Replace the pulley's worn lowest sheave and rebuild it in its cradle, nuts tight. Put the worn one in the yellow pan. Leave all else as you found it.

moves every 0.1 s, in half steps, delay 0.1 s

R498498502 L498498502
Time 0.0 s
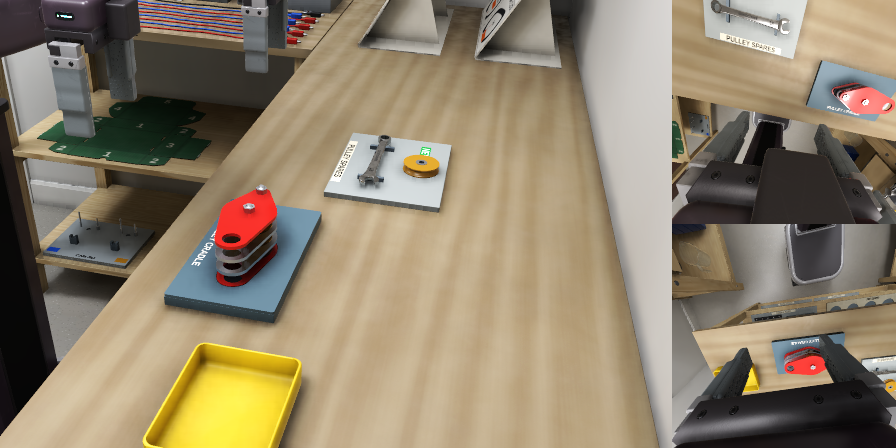C531 R445575433501600499517500599094e417456451 L484576489501600499483500401094e447471524

B501496498
B505485492
B510470484
B514457477
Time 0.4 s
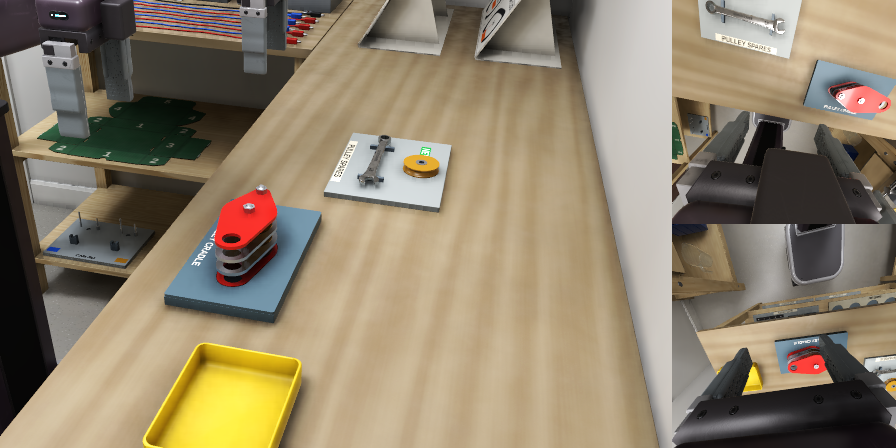C531 R444574429501600499519501598094e417456448 L483576485501600499481499402094e447471520

R500504486 B517448472
B518446470
B517447471
B515454474
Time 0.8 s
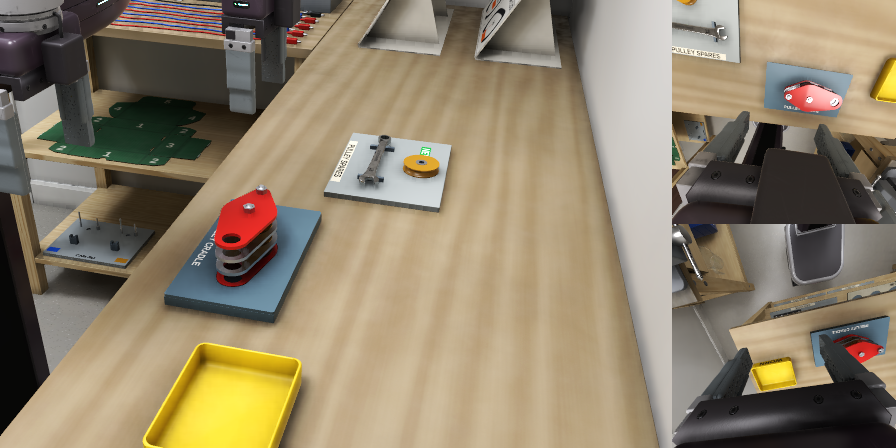C531 R440575399500600500527500596094e414456424 L484576451500600500473500404094e450471494

B512463480
B507477487
hold
hold
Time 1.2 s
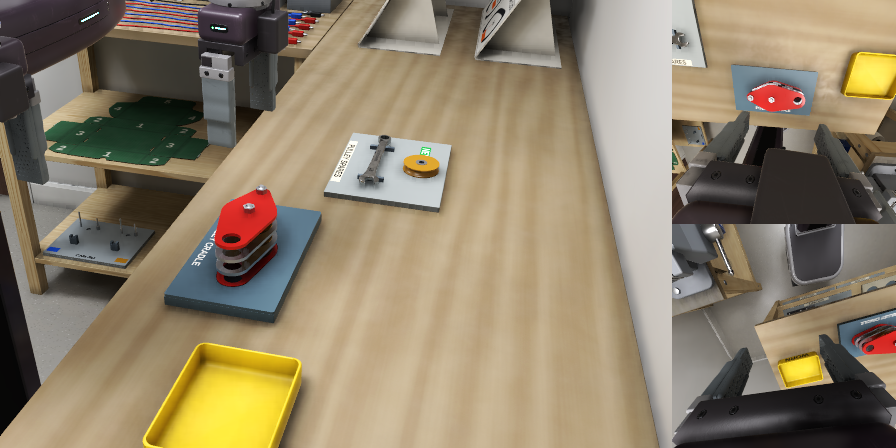C531 R435575382501600500532500595094e410456407 L482576432500600500468500405094e451470474

L501498510
hold
hold
hold
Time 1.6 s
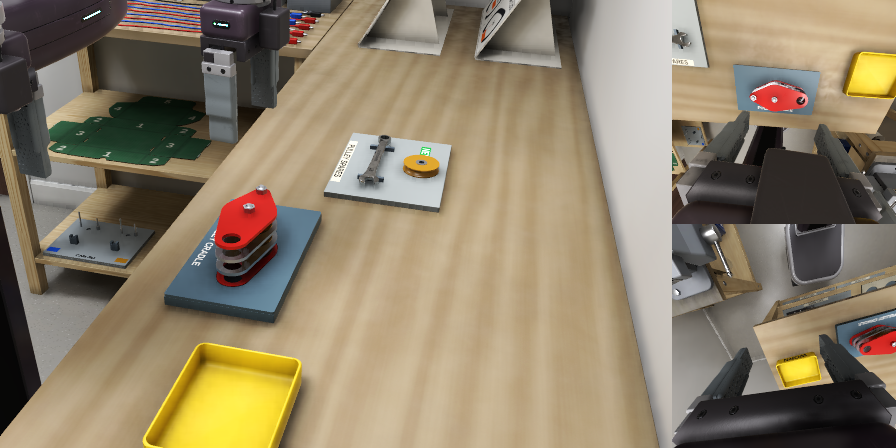C531 R435575384500600499532501595094e410456406 L482576435500600499468499405094e451471473

hold
hold
hold
hold
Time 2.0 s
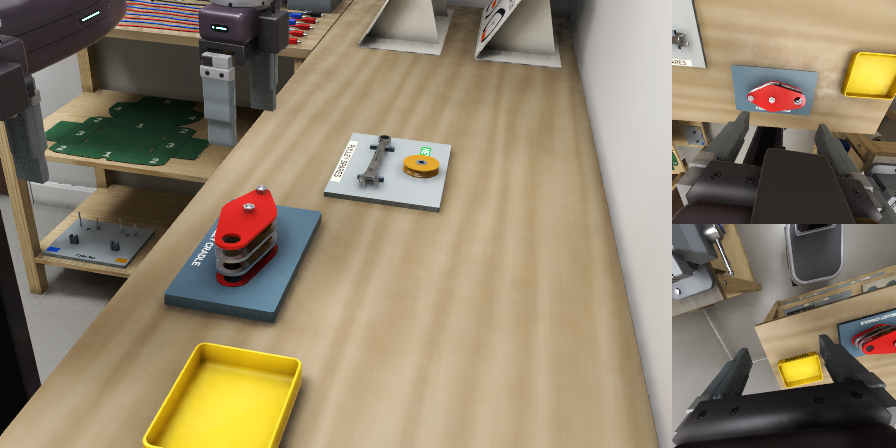C531 R435575383501600500532500595094e410456406 L482576433500600500468500405094e451471473

R507502505500520500460 L506504513500496500460
R517506506500544500460 L513510526500490500460
R529510510500568500460 L525516543500480500460
R538514515500584500481 L533520559500472500484
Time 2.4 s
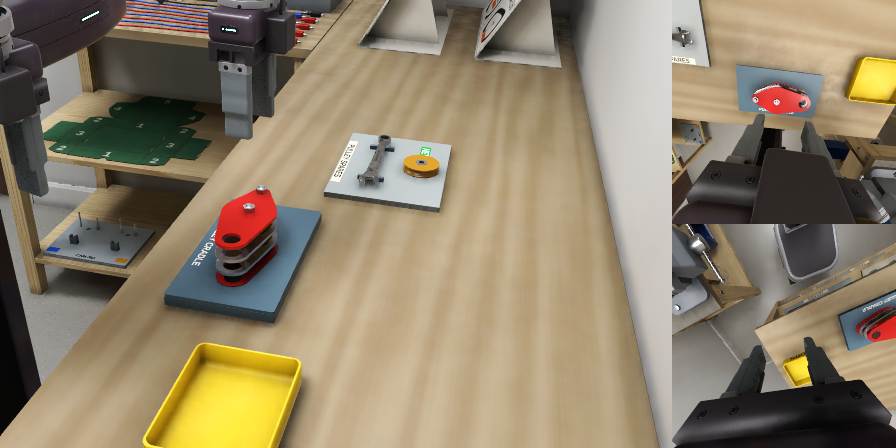C531 R438576384500600500551500586045e412457406 L484578437500600499473500404042e452471474

R550518518500592500500 L539526573500462500500
R560520522498596500500 L544530582500454500500
R564522522498594500500 L546532584500446498500
R568524523500596500500 L548532587502436498500
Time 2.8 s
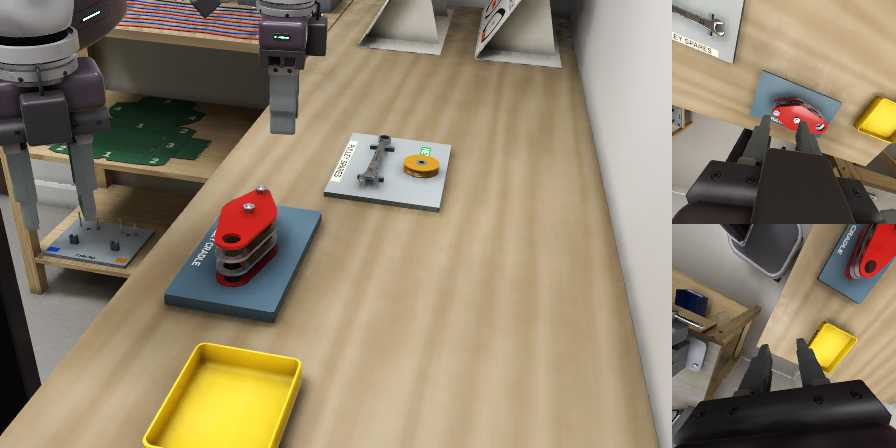C531 R449581388500600499594501534036e420461405 L493584452500600499503499400038e459472480

R566524522500594498500 L548530583502434500500
R560522520498596498500 L548532583500432500500
R552518517498596498500 L548532585500430498500
R542514515500592498500 L546532584502432498500
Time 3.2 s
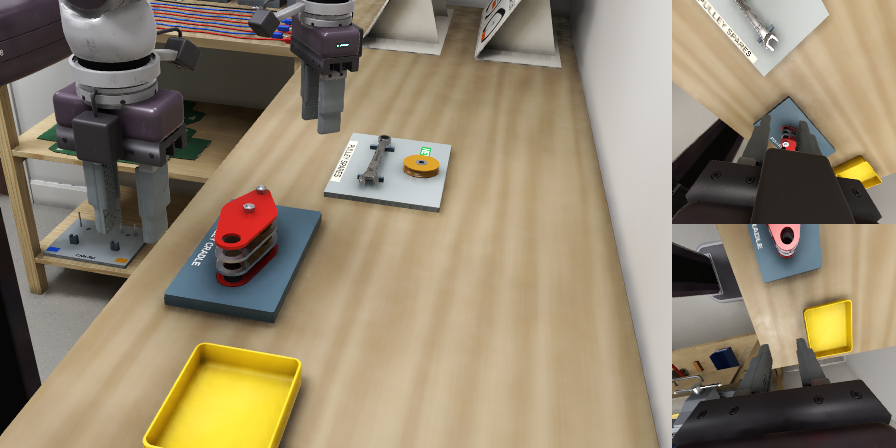C531 R463586392499600499594501465036e431467406 L504591470500600499550499414038e468476488

R529510512500576500500 L546536582502434498500
R517506506500554500500 L546540580502434498500
R510502503500530498500 L545546578502440498500
L541550574502448498500
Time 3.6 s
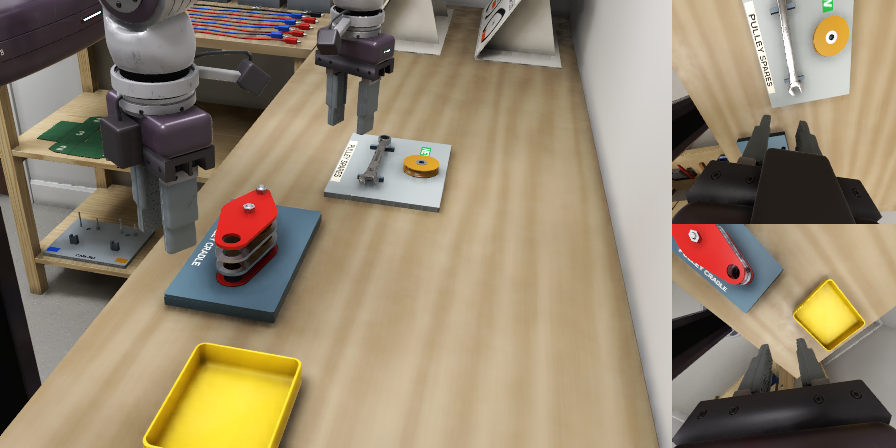C531 R469588394499600500565501424036e436471407 L514600488500600500585500448038e477483497

L536548565502458498500
L530540554500466498500
L522528537500478498500
L513518524502486498500
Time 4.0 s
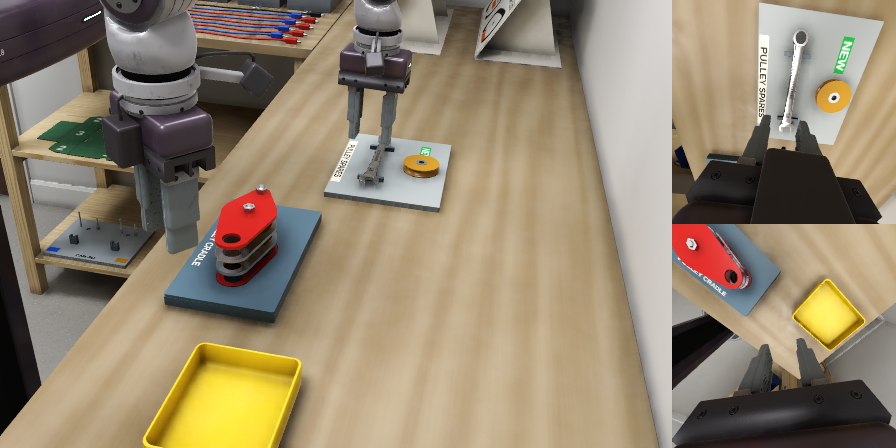C531 R469588394500600500564500423036e436471407 L522609501500600500597500475038e485492506

L506508513
L500502504500498500500
hold
hold
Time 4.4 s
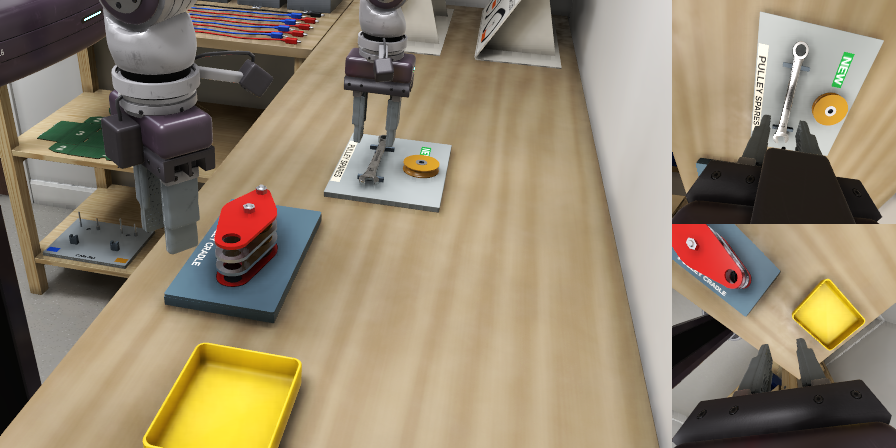C531 R469588394500600500564500423036e436471407 L523611503500600500598500479038e486495508

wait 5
R496498500
L496496500
R496498501
hold
hold
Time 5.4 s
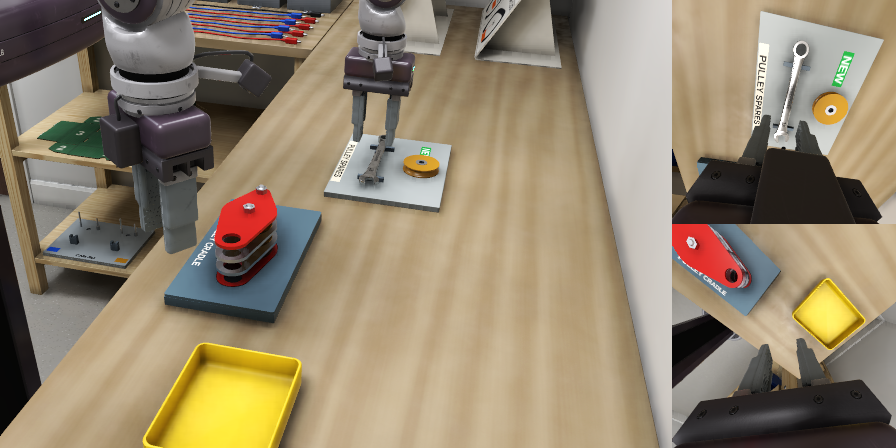C531 R469588394500600500564500423036e436471407 L523611503500600500598500479038e486495508

R498498500 L500514500500500500490
L502530500
L502538500
L502536500
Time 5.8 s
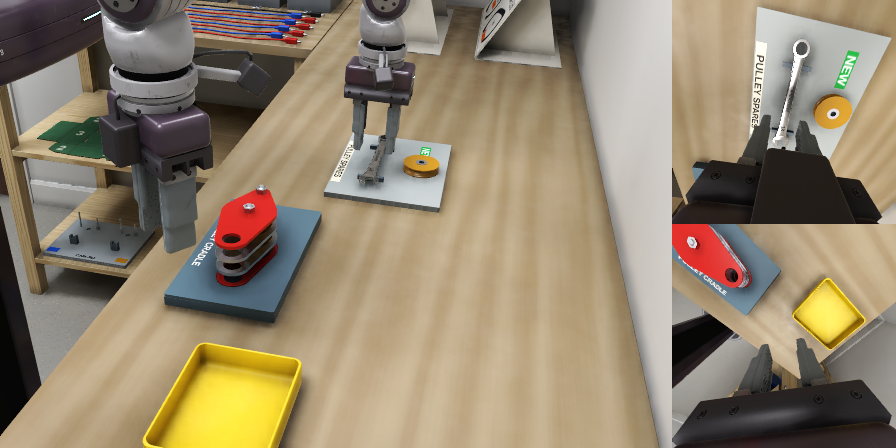C531 R469588394500600500564500423036e436471407 L524615503500600500598500479038e488498508

L500530500
L498524500
L498512502
hold
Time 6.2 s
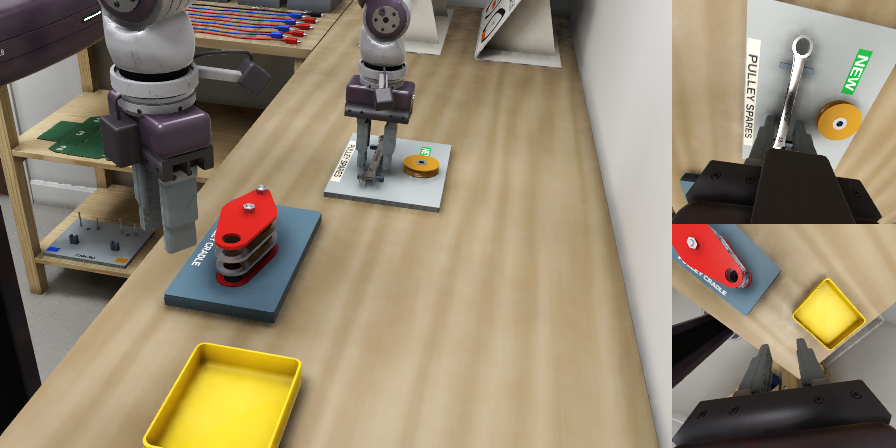C531 R469588394500600500564500423036e436471407 L524622503500600500598500479028e490504507

L498498500
hold
L498498500500502498472
hold
L498498500500500500500
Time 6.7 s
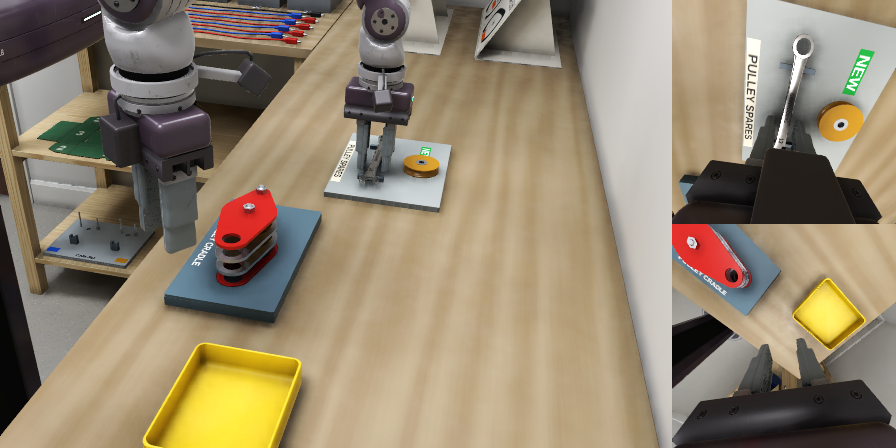C531 R469588394500600500564500423036e436471407 L524622503500600500598500478014e490504507

hold
hold
hold
L498482500500506500500
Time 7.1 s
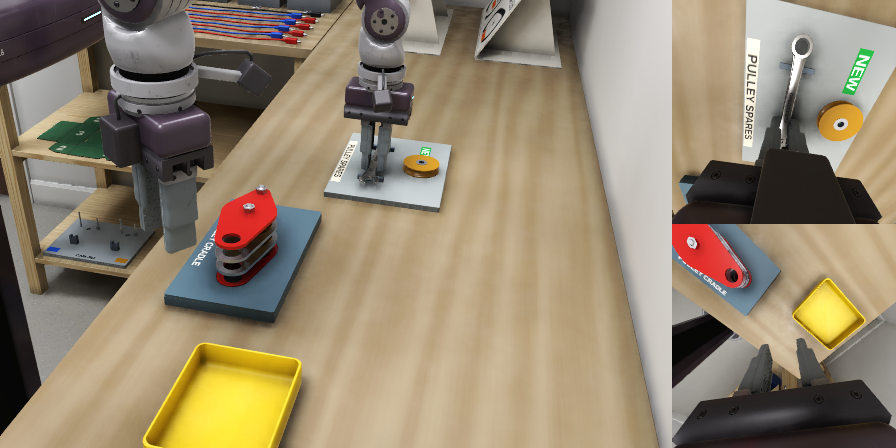C531 R469588394500600500564500423036e436471407 L524622503500600500598500478013e490504507

L498464498500516500500
L492446485500528500500
L484438466500540500500
L475442440500554500500
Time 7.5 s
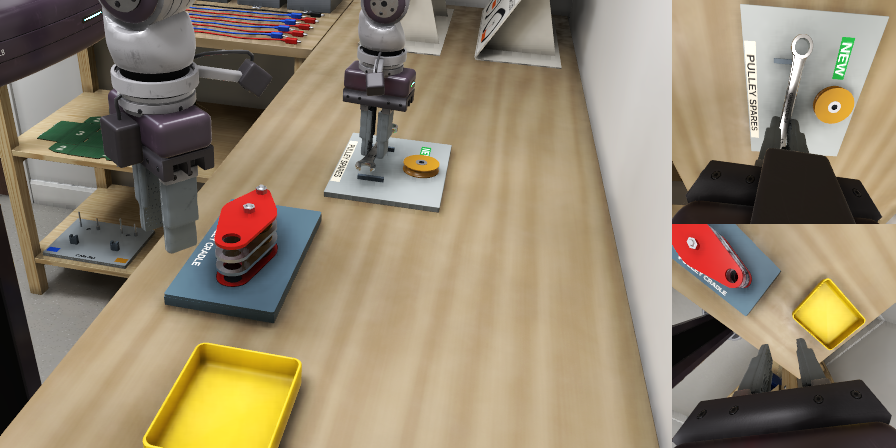C531 R469588394500600500564500423036e436471407 L523614500501600500593499464013e488499507

L468456417500566502500
L463464407500572502500
L462466403500576502500
L460472402498576502500
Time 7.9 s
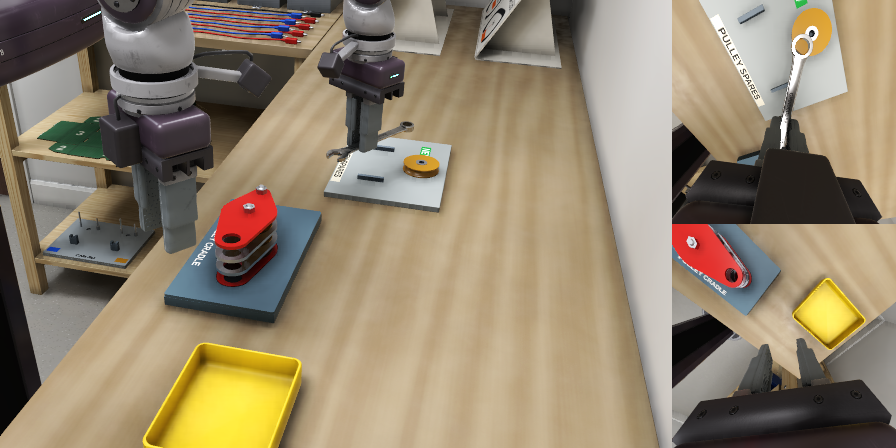C531 R469588394500600500564500423036e436471407 L517605483501600501565500424013e481490496

L462480401498576502500
L460488400498576502500
L460494398498578500500
L460500400498574500500
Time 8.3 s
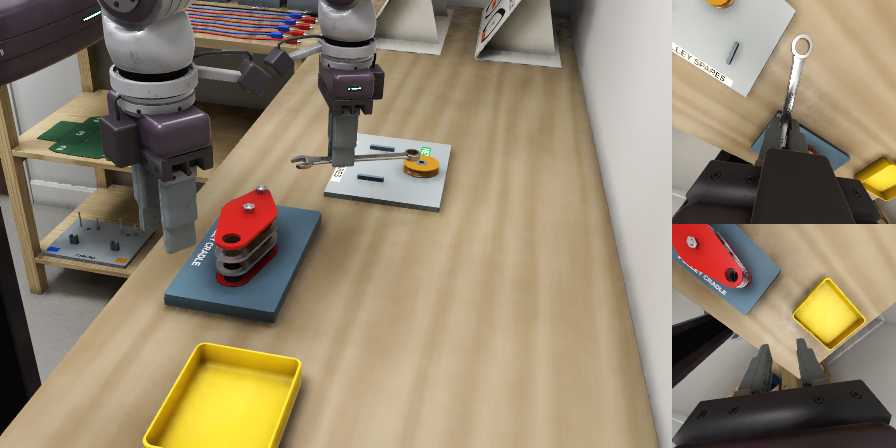C531 R469588394500600500564500423036e436471407 L509601462500600500514500401013e475487484

L460504402500570502500
L465502411498560502500
L469502422498550500500
L477502443498534500500
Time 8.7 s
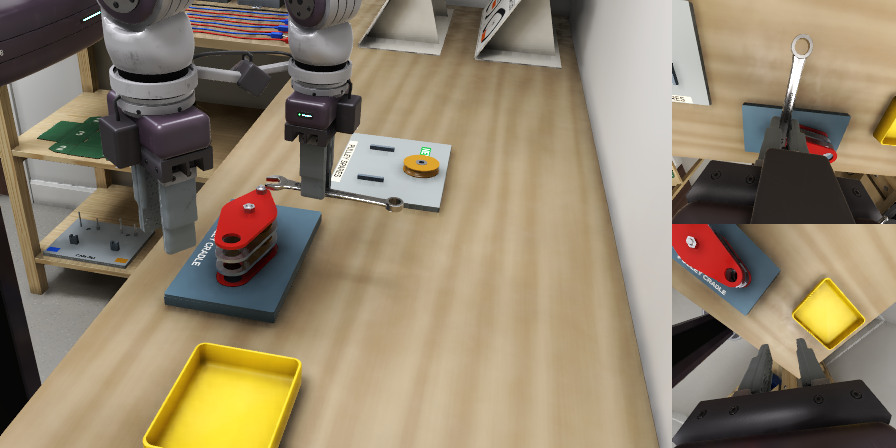C531 R469588394500600500564500423036e436471407 L501602441500600500467500406013e469490472

L484502464498520500500
L492498483498510500500
hold
hold
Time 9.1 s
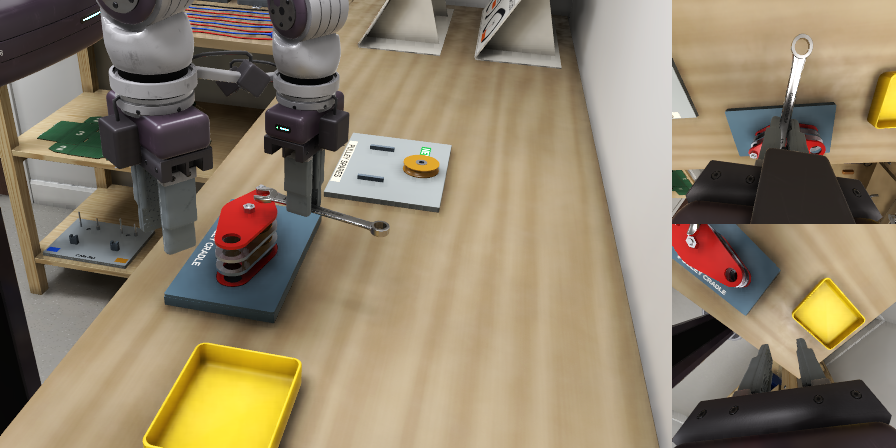C531 R469588394500600500564500423036e436471407 L499602434500600500454500411013e466493467

hold
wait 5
L500498504
hold
hold
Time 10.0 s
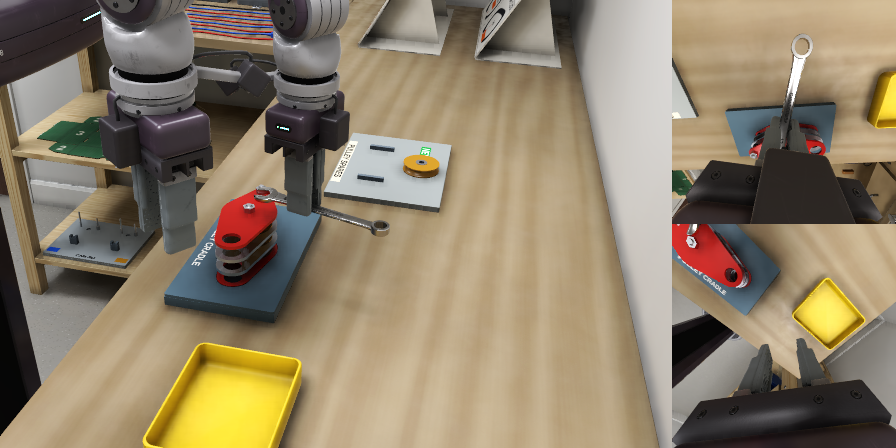C531 R469588394500600500564500423036e436471407 L499602434500600500454500411013e466492467

hold
L498510502
L498520502
L498522502
L498518502
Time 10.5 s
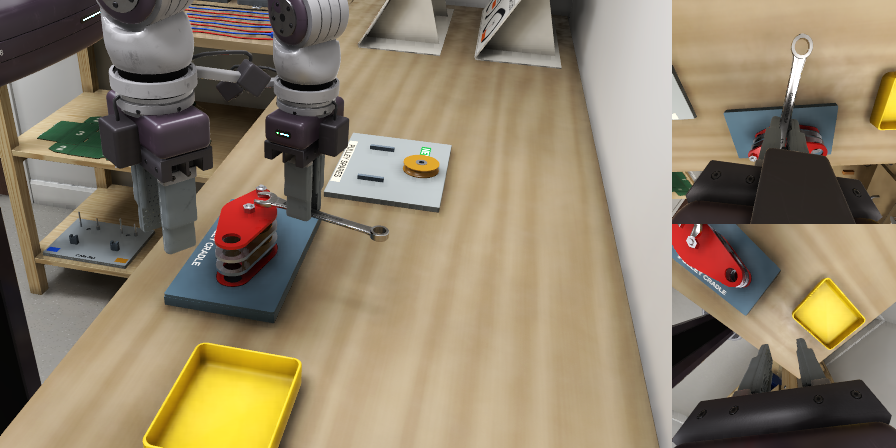C531 R469588394500600500564500423036e436471407 L499605434500600500454500411013e467494467

L492512503
L487504504
L487500504
L485498504
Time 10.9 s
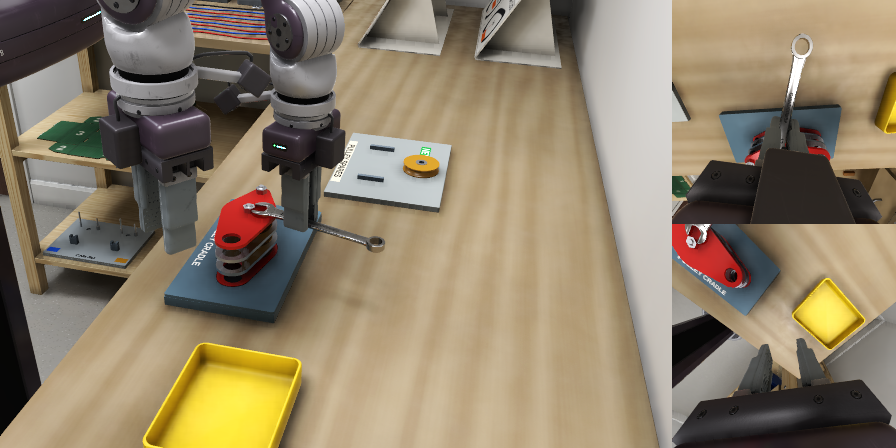C531 R469588394500600500564500423036e436471407 L498608435501600499454500411013e467496466

L485498506
L487498504
hold
L498498504
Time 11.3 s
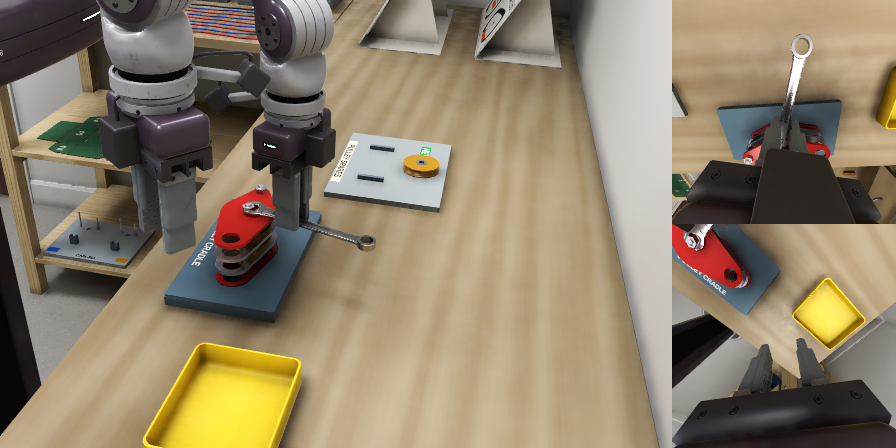C531 R469588394500600500564500423036e436471407 L495608435500600499454500411013e466495466

hold
hold
L500498502500502500500
hold
hold
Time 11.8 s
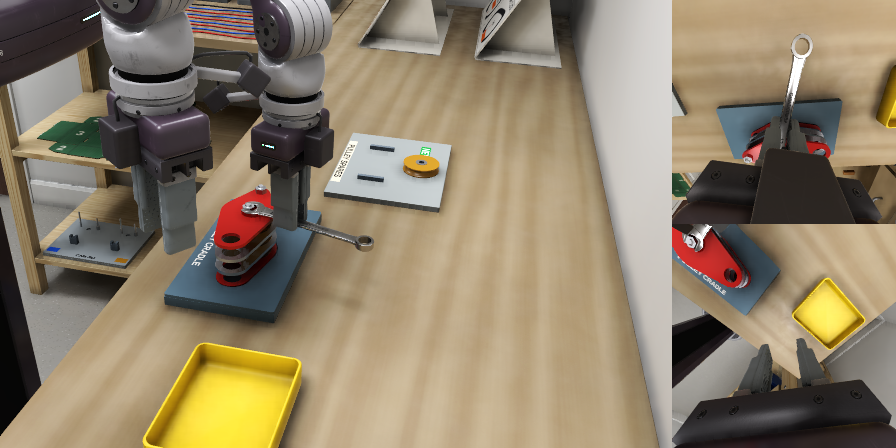C531 R469588394500600500564500423036e436471407 L495608435500600500454500411013e466495466

hold
L499498506500492500500
L501498510500484500500
L502498512500478500500
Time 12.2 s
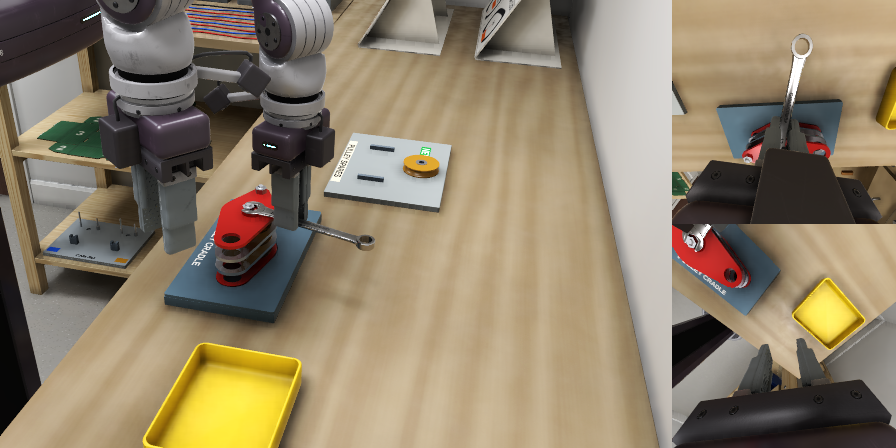C531 R469588394500600500564500423036e436471407 L495608435500600499457500410013e466495466

L502498516502474500500
L502496518502470498500
L500496518502468498500
L500496518502468498500
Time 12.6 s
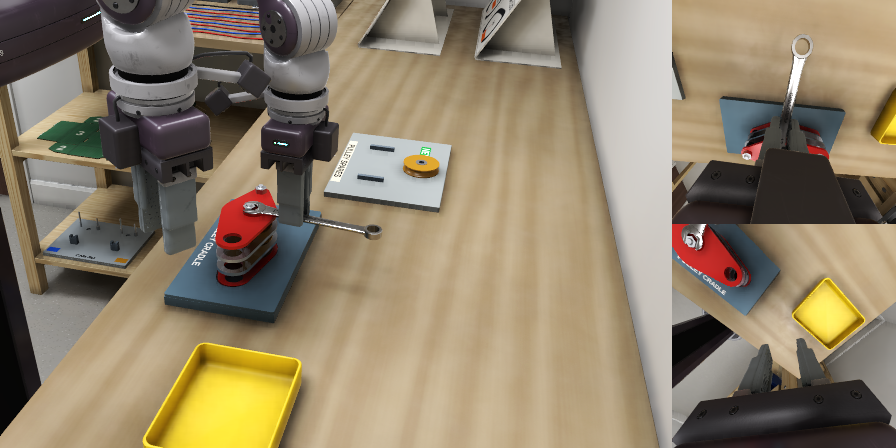C531 R469588394500600500564501423036e436471407 L496608438500600499474499403013e467494467

L500498518502468500500
L498498518502468500500
L498498518502470500500
L496496518502470500500
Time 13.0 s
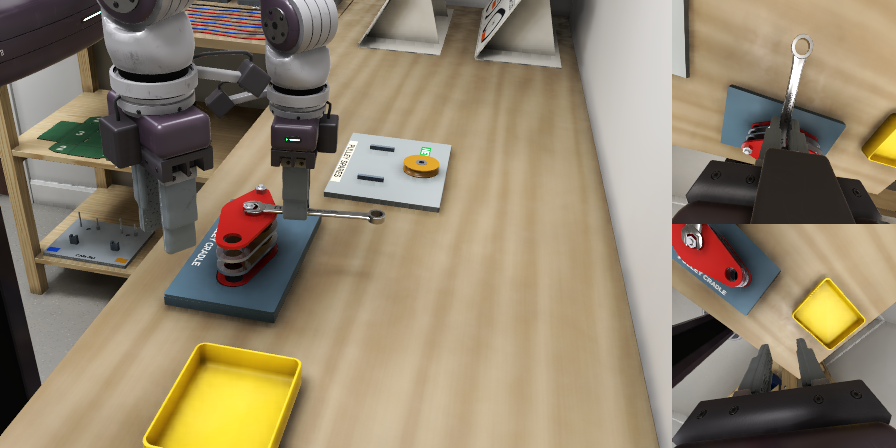C531 R469588394500600500564500423036e436471407 L496608441500600499497499400013e467493469

L496496518502472500500
L494498515502472500500
L494498515500472500500
L494496515500472500500
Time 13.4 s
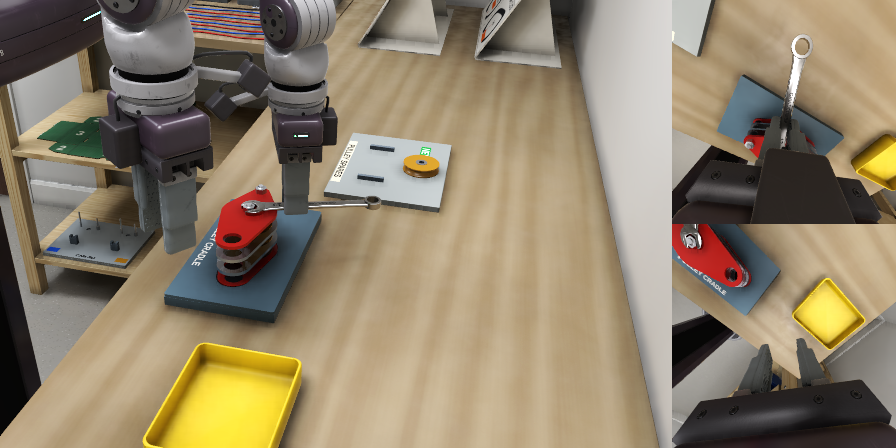C531 R469588394500600500564500423036e436471407 L495608444500600500519500402013e467492470

L494496513502476500500
L497498508502490500500
L500498502500504500500
L506498503500508500500
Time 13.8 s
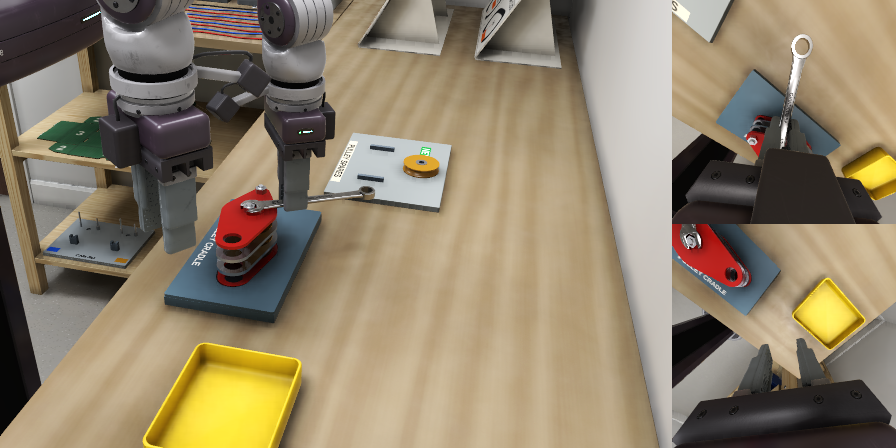C531 R469588394500600500564500423036e436471407 L495608446500600500531500405013e467492471

L511498507
L513498512
L513496512
L509488509
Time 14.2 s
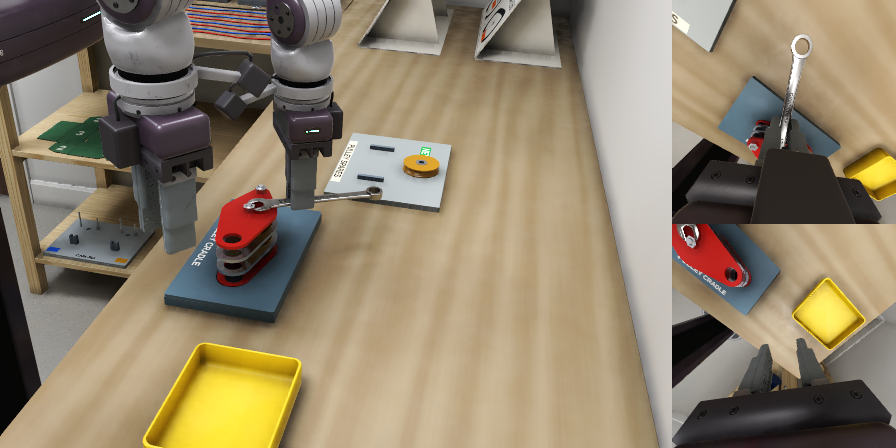C531 R469588394500600500564500423036e436471407 L498608447500600500529500404013e468492472

L507478507
L503474504
L502478502
L500486502
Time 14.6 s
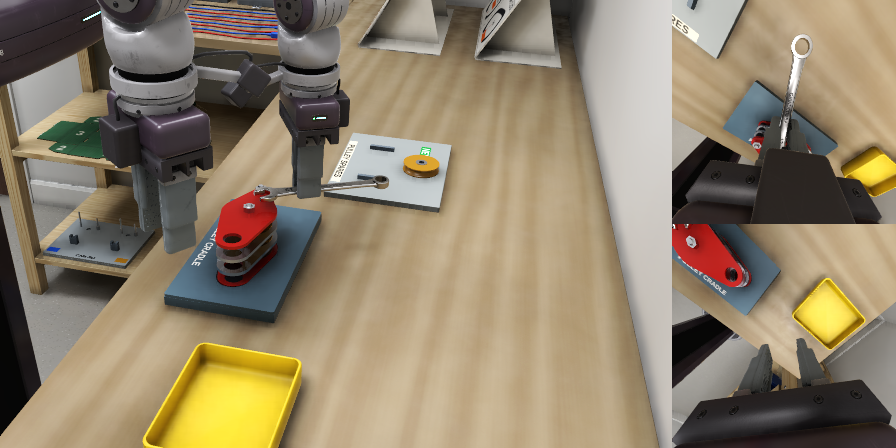C531 R469588394500600500564500423036e436471407 L499604448500600500528500404013e468490473

hold
hold
hold
L498496518498492500500
L498496536498484500500
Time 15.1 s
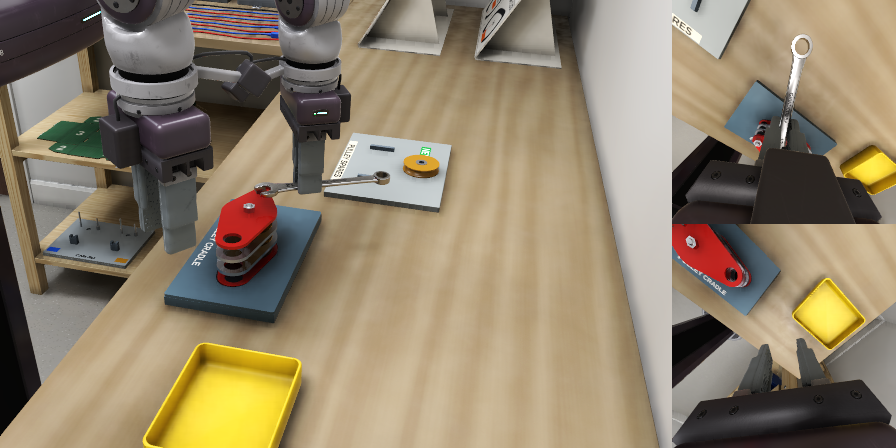C531 R469588394500600500564500423036e436471407 L499603448500600500529500404013e468489474

L497498556500474500500
L496498566502466500500
L497498560502468500500
L497498544500478500500
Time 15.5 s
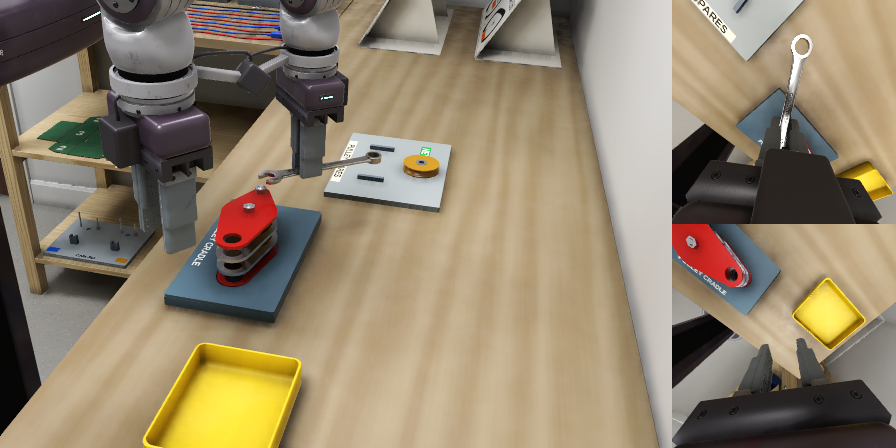C531 R469588394500600500564500423036e436471407 L499603460500600500548500412013e469486479

L497498522500490500500
hold
hold
hold
